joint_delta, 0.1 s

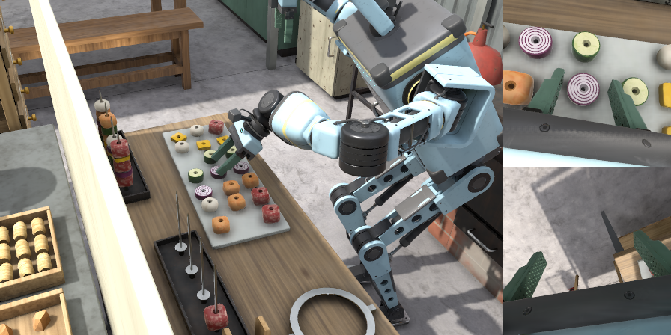R joints 151 53 -75 123 -55 110 -102, 363 -231 236, 0 0 -100, 0 100 0, 110. L joints 133 38 -104 114 -133 73 88, 619 160 48, 71 3 -71, 4 -100 0, 56. Torso joints 281. Base. Camera 771 1260 848, -17 -79 -59, -98 20 2

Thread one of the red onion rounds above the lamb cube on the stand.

L498501499500498499500500 B500500500
